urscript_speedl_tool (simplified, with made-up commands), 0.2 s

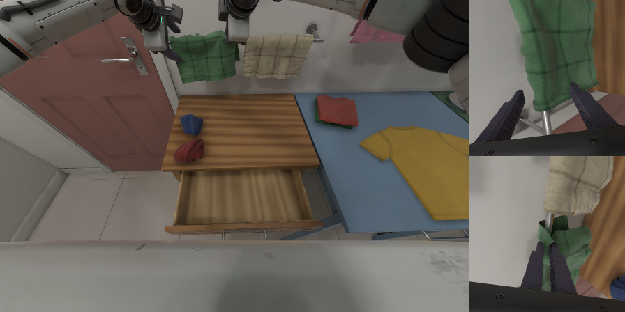R -19 206 605, -19 64 75, 2 76 -65, 11. L -200 235 626, 7 65 76, 1 76 -65, 79. Base. Head 0 56. Camera 1328, 0 83 56, 100 0 0

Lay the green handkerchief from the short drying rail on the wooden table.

right: speedl(in_tool([0.000, 0.000, 0.000, 0.00, 0.00, 0.00]), a=5)
right: rq_move(239)
left: speedl(in_tool([0.002, -0.022, 0.000, 0.00, 0.00, 0.00]), a=5)
left: rq_move(105)
set_base([0.000, 0.000, 0.00])
set_head([0.00, 0.00])
